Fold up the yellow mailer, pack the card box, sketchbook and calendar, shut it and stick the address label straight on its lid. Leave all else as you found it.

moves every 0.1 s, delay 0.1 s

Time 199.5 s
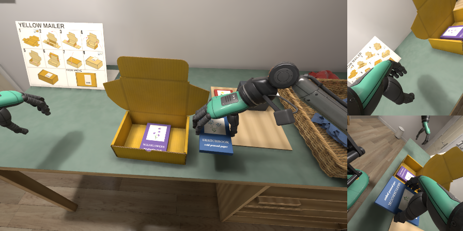C548 R527594320501600499401501512085t515495624i521595625m504596625r488596621l472594608e610568262 L393589327507599514457515411060t515491624i521416625m504416625r487415621l473413609e380565219 E500541

R447502509
R447502509501501501500
R447502509
R447502509
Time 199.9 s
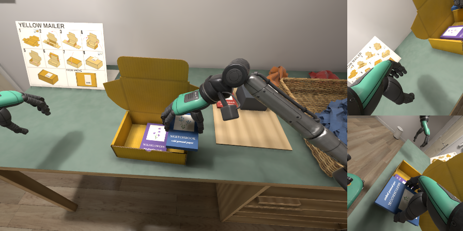C548 R504596324500600500401500512085t515495624i521595625m504596625r488596621l472594608e594573275 L393589327507599514457515411060t515491624i521416625m504416625r487415621l473413609e380565219 E500541

R451502509
R470501506
R490500502
R500500500500500501500
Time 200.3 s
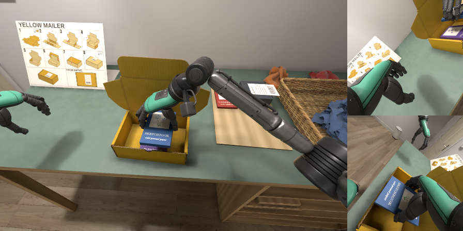C548 R488596327501600500401501512085t515495624i521595625m504596625r488596621l472594608e579574284 L393589327507599514457515411060t515491624i521416625m504416625r487415621l473413609e380565219 E500541

hold
hold
R492508508
R485517514
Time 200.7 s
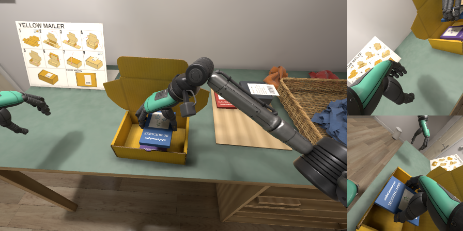C547 R487597327500600500401500512085t515495624i521595625m504596625r488596621l472594608e579574284 L393589327507599514457515411060t515491624i521416625m504416625r487415621l473413609e380565219 E500541

R488526512
R495530506t501517502m500495500r499496501
R500529502
R501524501
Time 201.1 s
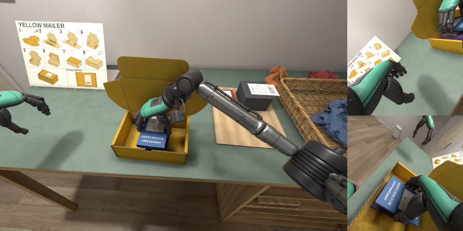C548 R483609331500600500401500512085t515495624i521595625m504596625r487596622l472594608e574577283 L393589327507599514457515411060t515491624i521416625m504416625r487415621l473413609e380565219 E500541

R500519500t500517502i500490501r500498500
R499513499
R500507500
hold
